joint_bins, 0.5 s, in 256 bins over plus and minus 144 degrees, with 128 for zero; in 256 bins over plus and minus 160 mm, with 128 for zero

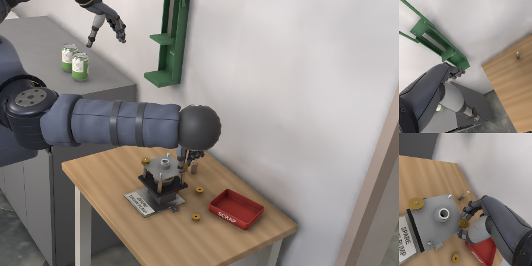R joints 103 50 -127 110 60 -30 45, 534 -178 134, 0 -1 -100, 83 55 -1, 27, tips 16 26 124, 24 68 125, 6 68 125, -10 41 66, -21 39 60. L joints 101 51 -70 122 76 -98 67, 478 181 403, 0 0 -100, -100 0 0, 96, tips 15 12 123, 21 -106 124, 4 -106 125, -13 -107 122, -28 -104 102. Torso joints 787. Camera -302 -1082 958, 61 62 -50, 76 -64 12

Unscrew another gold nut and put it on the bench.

120 120 138 131 116 92 177 73 128 128 128 128 128 128 128 128 128 128 128 128 128 128 128 128 128 128 128 128 128 128 255 128 128 128 128 128 128 128 128 128 128 128 128 128 128 128 130
